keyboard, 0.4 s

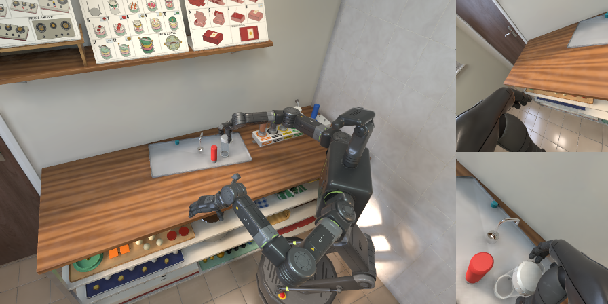R 31 1094 1323, -1 100 -1, -52 0 86, 70, tips 15 4 124, 24 89 125, 6 89 125, -10 40 66, -21 39 60. L -41 955 663, 0 100 0, 95 0 -31, 96, tips 15 12 123, 21 -106 124, 4 -106 125, -13 -107 122, -28 -104 102. Base. Camera 2064, 3 68 74, 100 -4 0

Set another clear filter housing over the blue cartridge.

R> x17 thumb 0 9 0 index -1 -10 0 middle 1 -8 0
